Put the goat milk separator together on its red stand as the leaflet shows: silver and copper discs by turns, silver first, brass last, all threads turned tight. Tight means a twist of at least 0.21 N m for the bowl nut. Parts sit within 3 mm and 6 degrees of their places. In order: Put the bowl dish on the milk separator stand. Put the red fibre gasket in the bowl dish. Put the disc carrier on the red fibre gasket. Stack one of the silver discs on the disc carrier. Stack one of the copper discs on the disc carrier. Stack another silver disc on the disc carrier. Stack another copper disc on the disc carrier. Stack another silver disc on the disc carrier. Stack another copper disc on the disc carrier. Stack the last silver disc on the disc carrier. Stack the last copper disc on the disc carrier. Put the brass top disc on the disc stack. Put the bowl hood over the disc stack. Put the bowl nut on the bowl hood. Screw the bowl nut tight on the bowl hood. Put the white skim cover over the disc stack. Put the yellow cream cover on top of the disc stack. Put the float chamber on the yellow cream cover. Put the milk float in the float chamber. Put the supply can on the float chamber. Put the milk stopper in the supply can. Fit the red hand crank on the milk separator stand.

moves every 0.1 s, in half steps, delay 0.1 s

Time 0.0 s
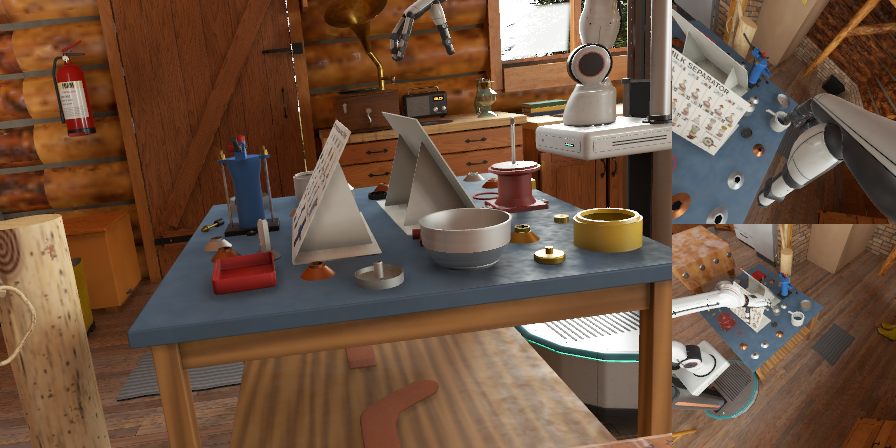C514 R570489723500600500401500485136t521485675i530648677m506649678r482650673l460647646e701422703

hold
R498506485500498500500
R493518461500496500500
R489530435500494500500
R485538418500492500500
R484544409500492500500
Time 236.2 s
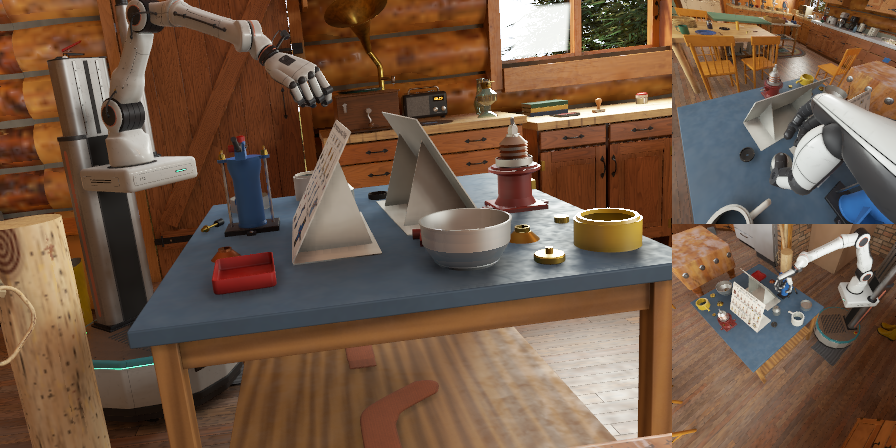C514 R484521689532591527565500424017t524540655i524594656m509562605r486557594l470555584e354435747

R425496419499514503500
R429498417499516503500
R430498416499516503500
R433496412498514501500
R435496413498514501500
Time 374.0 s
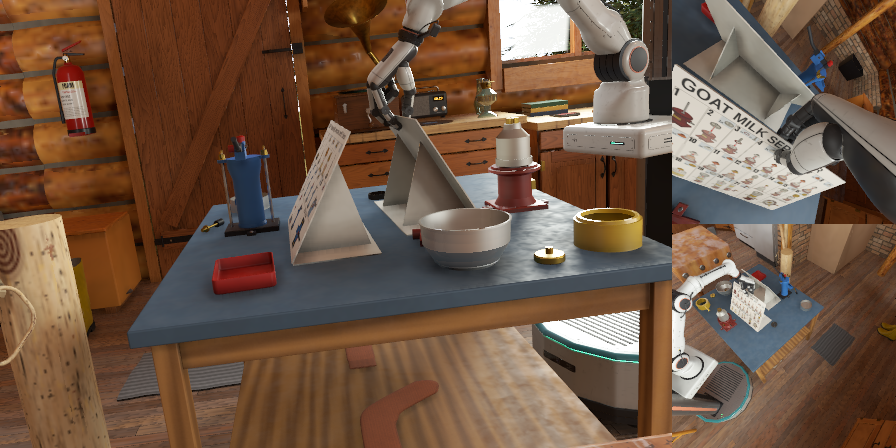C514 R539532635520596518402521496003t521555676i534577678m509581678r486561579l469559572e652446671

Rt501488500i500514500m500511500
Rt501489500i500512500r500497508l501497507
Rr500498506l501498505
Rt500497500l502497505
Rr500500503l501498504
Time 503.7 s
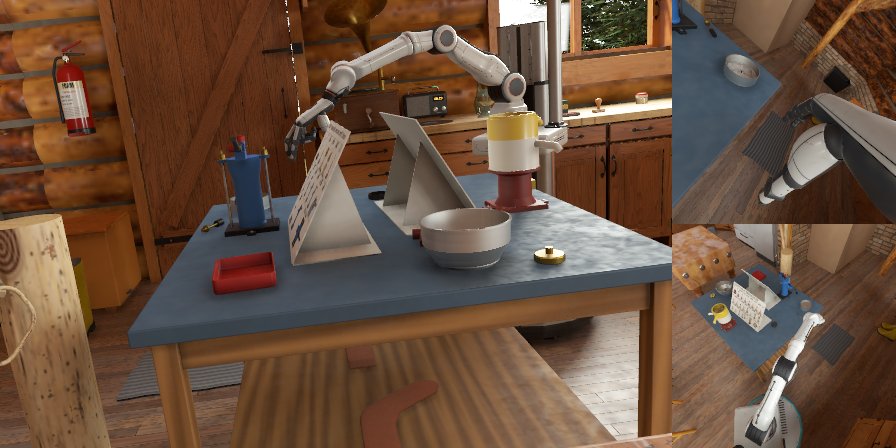C514 R472564772500600500401500483136t521487676i534646678m509646678r486557594l470556584e597475822

B533458523
B537454526
B540450528
B541448528
B540448528
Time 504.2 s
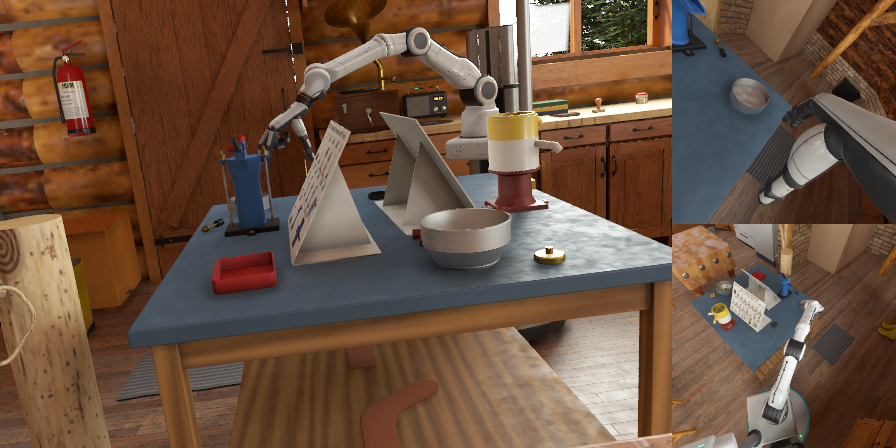C514 R449564749501600500404501474136t521487676i534646678m509646678r486557594l470556584e568476810

B540449529
B539451527
B536454525
B532460522
B527465519
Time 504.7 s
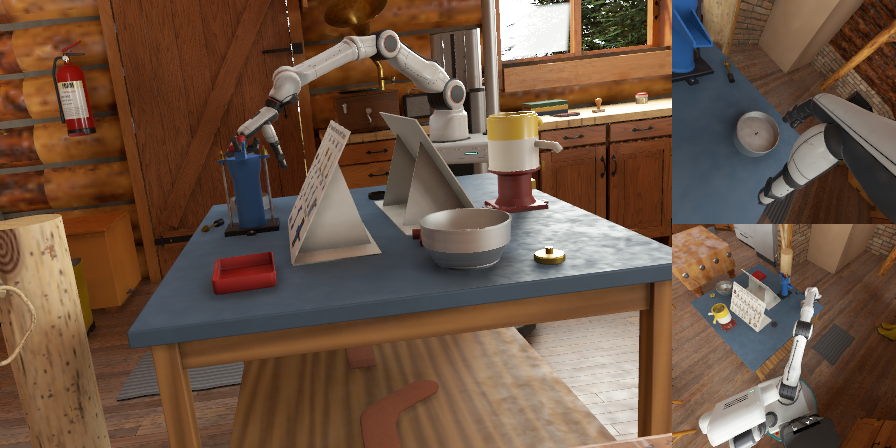C514 R430564726501600500406501465136t521487676i534646678m509646678r486557594l470556584e546475799

B521473515
B515481511
B509489506
hold
hold
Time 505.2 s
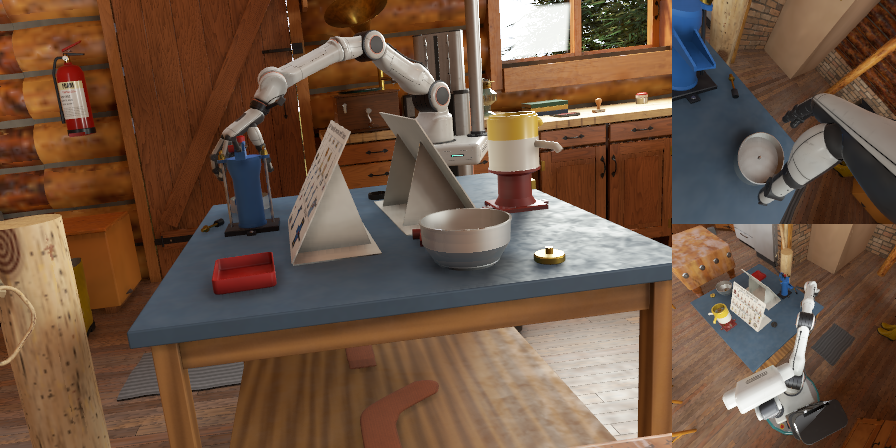C514 R422564714501600500408501461136t521487676i534647678m509646678r486557594l470556584e532475791

hold
hold
R501524498
R505546495
R506554492
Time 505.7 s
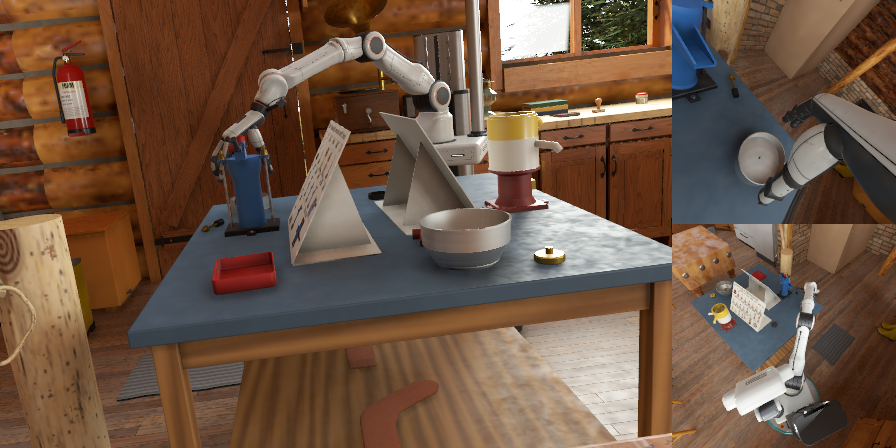C514 R422567714501600500408501461136t521487676i534647678m509646678r486557594l470556584e532476791

R505544495500498502500
R503526497
R502514500500500500500
hold
R502498501
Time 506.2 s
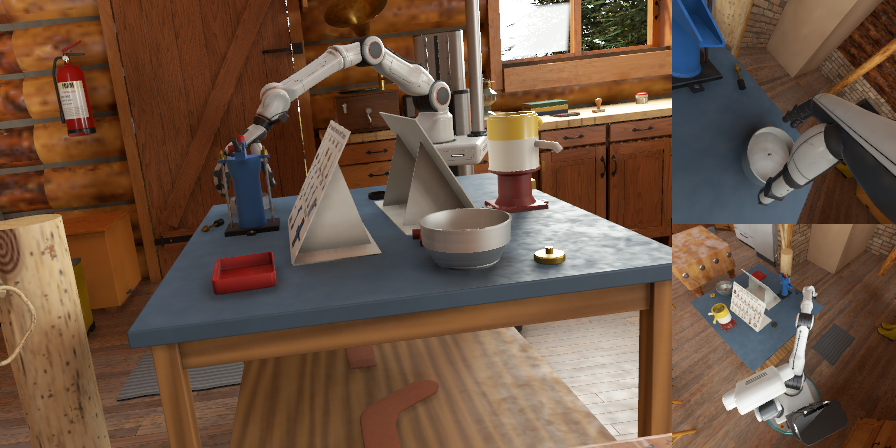C514 R422576713501600500408501460136t521487676i534646678m509646678r486557594l470556584e530480789

hold
hold
hold
R502520500
R504540499
R504546499
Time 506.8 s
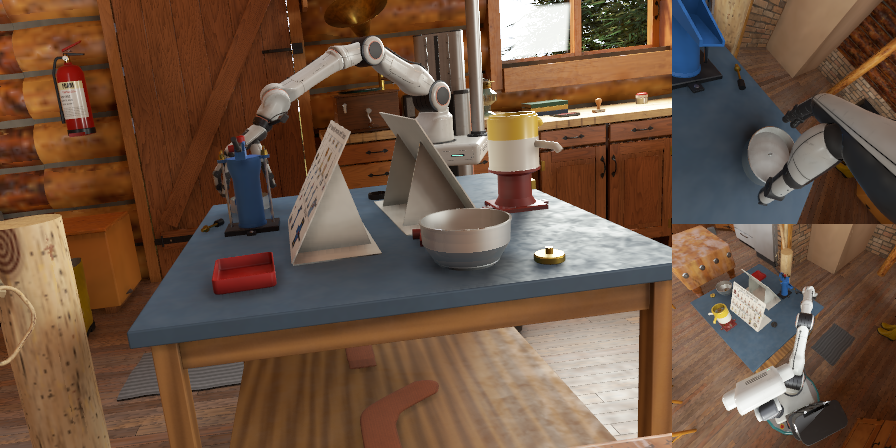C514 R422578713501600500408501460136t521487676i534647678m509646678r486557594l470556584e530480789

R502532500
R502516501499500502500
hold
hold
Rt500504501i499496501m500496501
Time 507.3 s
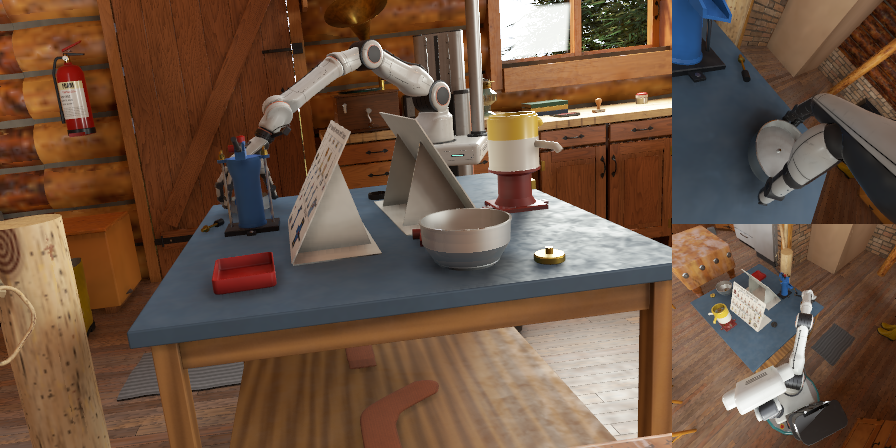C514 R423586712500600500408500460136t521487676i534647678m509646678r486557594l470556584e529483788

Rt500507500i499493500m500494500
Rt500506500
Rt500504500i500496500m500495500
Rt500505500i500495500m500494500
Rt500506500i500494500
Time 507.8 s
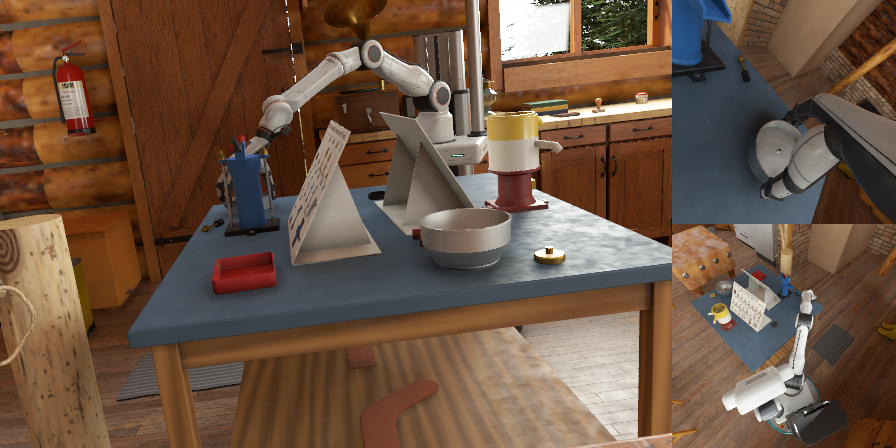C514 R423586712500600500408500460124t521494676i533639678m509640678r486557594l470556584e529483788

Rt500501500m500495500
Rt500507501m500497500r500500499l500500499
Rt500515502i500495501m500494500r500500496l500500496
Rt501523502i500492502m500492500l501501496
Rt501521502r500500496l501501496
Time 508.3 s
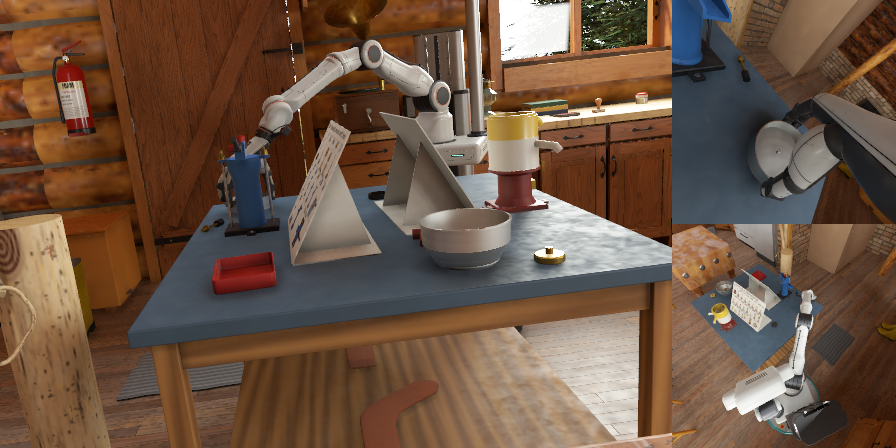C514 R423586712500600500408500460116t521498677i533635678m509636678r486557591l469556582e529483788

Rt501521501i499489501m500489500r500500496l501501497
Rr500500496l501501497
Rt500520501r500501496l500501497
Rr500501496l500501497
R502494501
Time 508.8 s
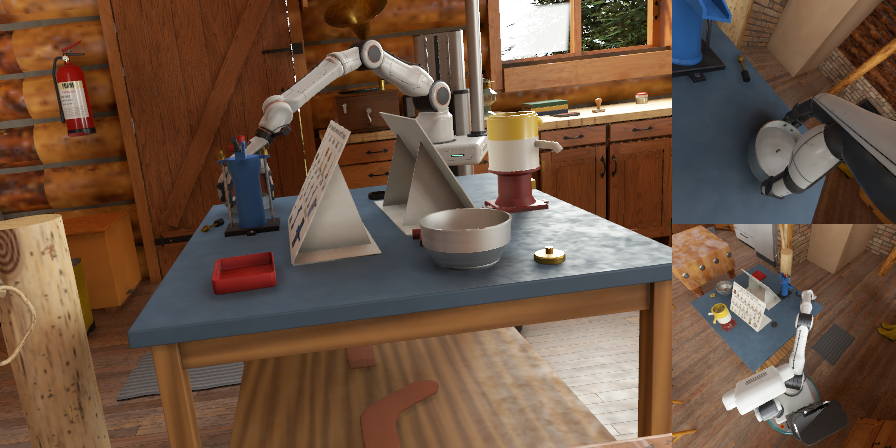C514 R423586712500600500408500460115t522499677i533635678m509636678r486558585l470558576e529483788

R502482501r499501496l500501497
R502466500
R502450500
R502446500r500502499l500500499
R502462501
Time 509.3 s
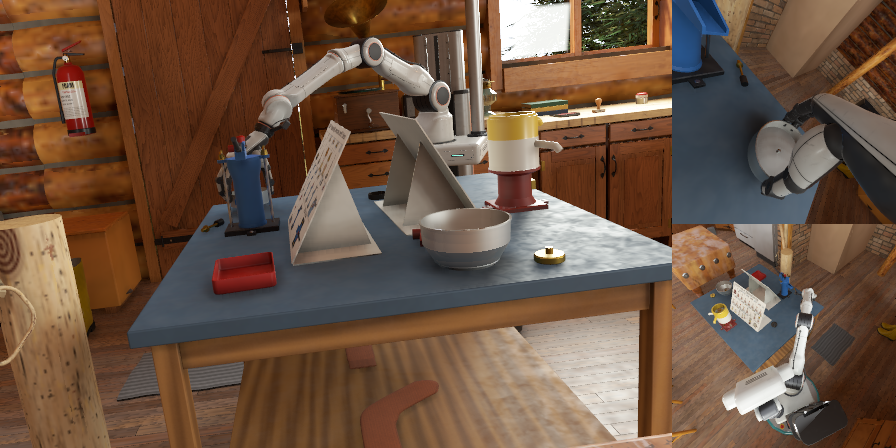C514 R423580712500600500408500460115t521499677i533635678m509636678r486559580l469559573e530481788

hold
hold
hold
hold
B495505498
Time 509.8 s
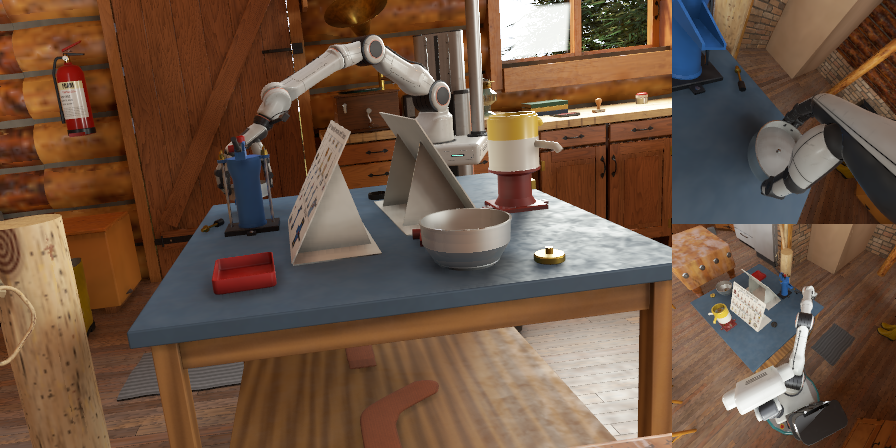C514 R423576712500600500408500460115t521499677i533635678m509636678r486560580l469559572e531479789

B487513493
R505494503500500500500 B478522488
B471530484
B465537481
B460542478
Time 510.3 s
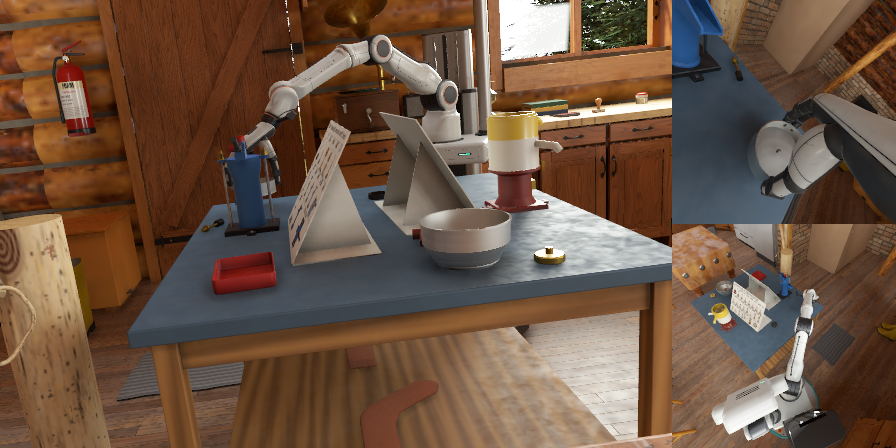C514 R431575726500600500407501464115t521499677i533635678m509636678r486560580l469559572e545479800

B458544476
B457545475
B459544477
B461541478
B467535481
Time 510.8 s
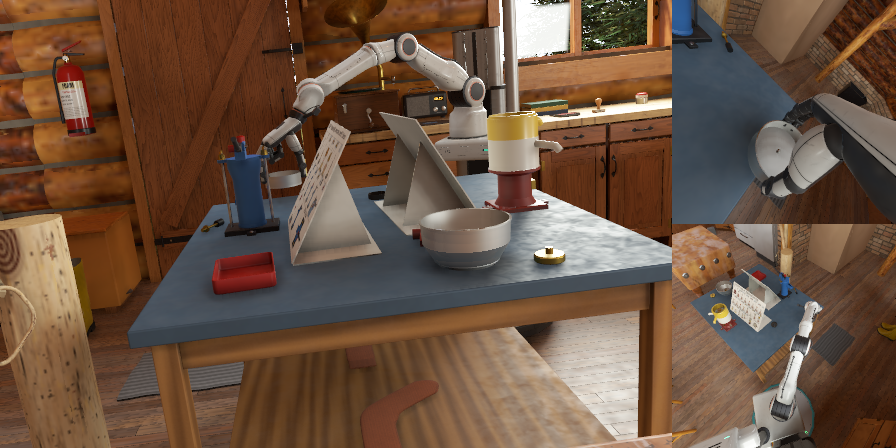C514 R452576754500600500404500472115t521499677i533635678m509636678r486560580l469559572e571479817

B473528485
B481519490
B490510494
hold
B501504498
